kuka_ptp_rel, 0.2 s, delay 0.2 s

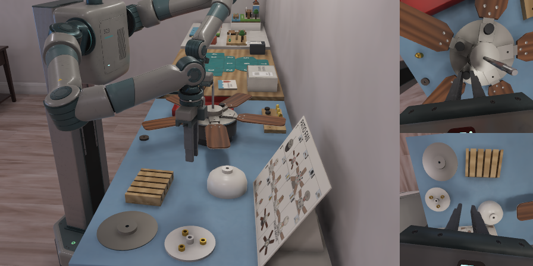R joints 68 55 -59 98 -101 104 -144, 605 -401 197, 0 0 -100, -3 100 0, 28. L joints 108 19 -124 125 -91 57 -167, 446 66 138, -1 0 -100, 100 3 -1, 23. Torso joints 712. Base. Camera 994 -1384 771, -31 85 -43, 94 34 -1

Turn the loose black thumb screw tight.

L: PTP_REL {A1 -0.49, A2 0.43, A3 0.55, A4 -0.18, A5 0.12, A6 0.52, A7 22.52}
L: GRIP(32.8)
